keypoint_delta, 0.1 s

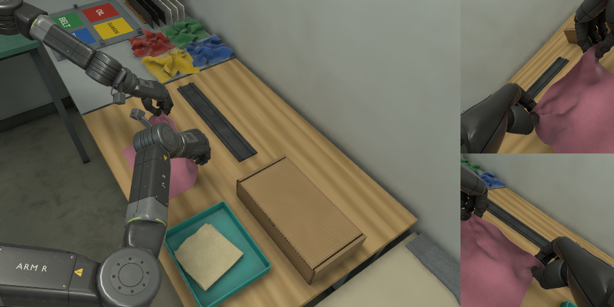R -110 732 626, -10 98 19, 74 -5 67, 0, tips 16 47 121, 21 57 125, 4 55 124, -13 52 122, -28 54 110. L -210 731 780, 6 100 2, -94 6 -32, 0, tips 10 -49 120, 18 -54 125, 4 -57 126, -13 -48 122, -27 -51 109. Base. Camera 841, 0 76 65, 100 0 0

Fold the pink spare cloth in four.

R485498490504501504504500504t501512495i499488495m500497499r500500500l500500500 L485498491504501502504500502t509479489i502517492m501511495r500500500l500500500 B500500500
